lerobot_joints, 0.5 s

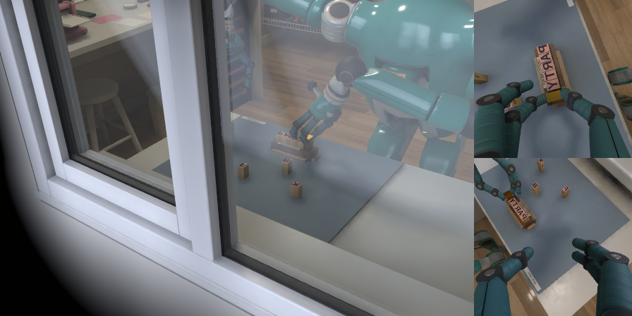R joints 89 114 -52 111 126 -63 55, 493 -344 931, 29 41 -86, 82 -57 1, 59, tips 0 -39 146, 12 38 147, -12 38 147. L joints 101 34 -52 97 -96 80 -121, 488 -105 835, -2 -49 -87, -94 30 -14, 28, tips 0 19 146, 12 -38 147, -12 -14 147. Torso joints 330. Camera 1596 551 1521, -67 -55 -50, -61 79 -5
{"right_j1.pos": 89.2, "right_j2.pos": 113.9, "right_j3.pos": -52.2, "right_j4.pos": 110.6, "right_j5.pos": 125.8, "right_j6.pos": -63.4, "right_j7.pos": 55.4, "right_grip.pos": 47, "right_thumb_x.pos": 0.0, "right_thumb_y.pos": -39.0, "right_thumb_z.pos": 145.7, "right_index_x.pos": 11.5, "right_index_y.pos": 37.6, "right_index_z.pos": 146.8, "right_middle_x.pos": -11.5, "right_middle_y.pos": 37.5, "right_middle_z.pos": 146.8, "left_j1.pos": 101.2, "left_j2.pos": 34.5, "left_j3.pos": -51.8, "left_j4.pos": 96.8, "left_j5.pos": -96.4, "left_j6.pos": 80.1, "left_j7.pos": -120.6, "left_grip.pos": 22, "left_thumb_x.pos": 0.0, "left_thumb_y.pos": 19.3, "left_thumb_z.pos": 145.7, "left_index_x.pos": 11.5, "left_index_y.pos": -38.0, "left_index_z.pos": 146.5, "left_middle_x.pos": -11.5, "left_middle_y.pos": -14.2, "left_middle_z.pos": 147.1, "t1.pos": 330.5}

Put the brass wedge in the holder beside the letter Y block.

{"right_j1.pos": 89.2, "right_j2.pos": 113.9, "right_j3.pos": -52.2, "right_j4.pos": 110.6, "right_j5.pos": 125.8, "right_j6.pos": -63.4, "right_j7.pos": 55.4, "right_grip.pos": 48, "right_thumb_x.pos": 0.0, "right_thumb_y.pos": -39.6, "right_thumb_z.pos": 145.5, "right_index_x.pos": 11.5, "right_index_y.pos": 37.6, "right_index_z.pos": 146.7, "right_middle_x.pos": -11.5, "right_middle_y.pos": 38.6, "right_middle_z.pos": 146.7, "left_j1.pos": 100.4, "left_j2.pos": 34.0, "left_j3.pos": -52.5, "left_j4.pos": 96.4, "left_j5.pos": -97.2, "left_j6.pos": 79.4, "left_j7.pos": -120.5, "left_grip.pos": 11, "left_thumb_x.pos": 0.0, "left_thumb_y.pos": 11.5, "left_thumb_z.pos": 143.4, "left_index_x.pos": 11.5, "left_index_y.pos": -37.9, "left_index_z.pos": 146.9, "left_middle_x.pos": -11.5, "left_middle_y.pos": -2.7, "left_middle_z.pos": 142.5, "t1.pos": 330.5}
